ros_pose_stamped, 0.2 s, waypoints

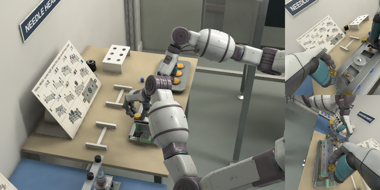R 707 -273 137, 3 0 -100, 24 97 1, 27, tips 21 34 153, 34 81 155, 9 82 154. L 747 -43 135, 0 0 -100, -100 8 0, 27, tips 21 -35 154, 33 -82 155, 9 -82 155. Base. Camera 117 1130 1349, 35 -68 -64, -90 -44 -3
right_pose: {position: {x: 0.7074, y: -0.2731, z: 0.1367}, orientation: {x: 0.121, y: 0.993, z: 0.002, w: 0.013}}
right_gripper: {position: 0.0273}
right_thumb: {thumb_x: 0.0210, thumb_y: 0.0341, thumb_z: 0.1530}
right_index: {index_x: 0.0342, index_y: 0.0813, index_z: 0.1547}
right_middle: {middle_x: 0.0091, middle_y: 0.0824, middle_z: 0.1541}
left_pose: {position: {x: 0.7474, y: -0.0433, z: 0.1347}, orientation: {x: 0.679, y: -0.734, z: 0.002, w: 0.000}}
left_gripper: {position: 0.0269}
left_thumb: {thumb_x: 0.0211, thumb_y: -0.0347, thumb_z: 0.1537}
left_index: {index_x: 0.0333, index_y: -0.0821, index_z: 0.1551}
left_middle: {middle_x: 0.0090, middle_y: -0.0817, middle_z: 0.1547}
base: {forward: 0.0000, left: 0.0000, turn_left: 0.000}

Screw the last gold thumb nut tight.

right_pose: {position: {x: 0.7072, y: -0.2727, z: 0.1372}, orientation: {x: 0.168, y: 0.986, z: 0.001, w: 0.008}}
right_gripper: {position: 0.0118}
right_thumb: {thumb_x: 0.0210, thumb_y: 0.0405, thumb_z: 0.1530}
right_index: {index_x: 0.0332, index_y: 0.0755, index_z: 0.1547}
right_middle: {middle_x: 0.0091, middle_y: 0.0749, middle_z: 0.1540}
left_pose: {position: {x: 0.7474, y: -0.0423, z: 0.1345}, orientation: {x: 0.643, y: -0.766, z: -0.002, w: -0.003}}
left_gripper: {position: 0.0063}
left_thumb: {thumb_x: 0.0213, thumb_y: -0.0396, thumb_z: 0.1532}
left_index: {index_x: 0.0337, index_y: -0.0749, index_z: 0.1551}
left_middle: {middle_x: 0.0091, middle_y: -0.0759, middle_z: 0.1548}
base: {forward: -0.0002, left: 0.0000, turn_left: 0.000}
